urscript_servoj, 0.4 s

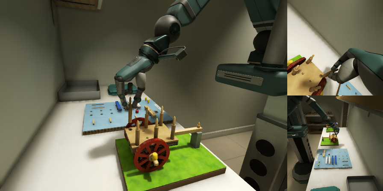R joints -92 40 98 5 0, 19 623 176, 0 0 -100, -4 100 0, 1, tips 16 34 124, 16 57 126, 6 45 63. Torso joints 708. Base. Camera -350 731 326, 88 -36 -30, -36 -93 5
servoj([-1.6117, 0.7062, 1.7119, 0.0813, 0.0064])
rq_move(251)
set_thumb([0.016, 0.034, 0.124])
set_index([0.016, 0.057, 0.126])
set_middle([0.006, 0.045, 0.063])
set_torso([0.708])
set_base([0.000, 0.000, 0.0000])

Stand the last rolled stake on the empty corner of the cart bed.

servoj([-1.6200, 0.7225, 1.7161, 0.0607, 0.0059])
rq_move(255)
set_thumb([0.016, 0.041, 0.122])
set_index([0.017, 0.050, 0.123])
set_base([0.000, 0.000, -0.0003])
